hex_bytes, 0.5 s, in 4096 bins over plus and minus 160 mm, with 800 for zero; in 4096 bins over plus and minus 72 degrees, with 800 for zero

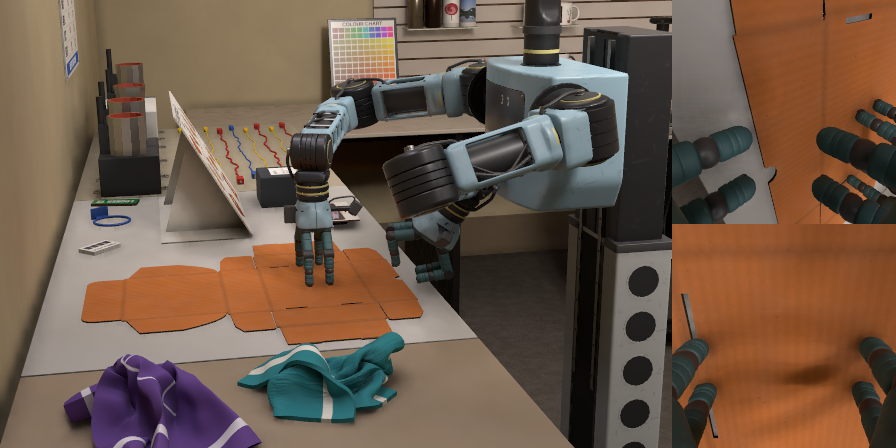R -50 560 1761, 0 100 0, 18 0 -98, 105, tips 19 -60 131, 19 61 131, -19 61 131, -19 -61 131. L 110 547 1690, -57 82 8, -82 -57 -4, 37, tips 19 27 111, 19 -26 111, -19 -26 111, -19 26 111. Base. Camera 575, 0 26 97, 100 2 0

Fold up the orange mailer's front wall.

7F98038288008008001648008008008008008008008008008008127FD8217DB889800800800ABB800800800800800800800800800800800800800800800
